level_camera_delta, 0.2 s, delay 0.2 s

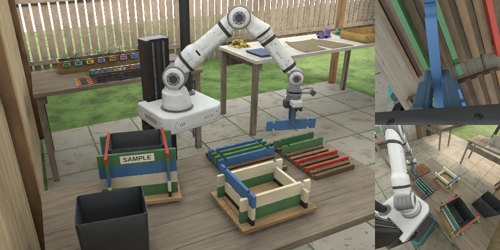R 474 711 1571, 0 100 0, 11 0 -99, 11. Base. Camera 880, -1 41 91, 100 3 0

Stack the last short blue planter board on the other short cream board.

R474480410499535499489 B500500500
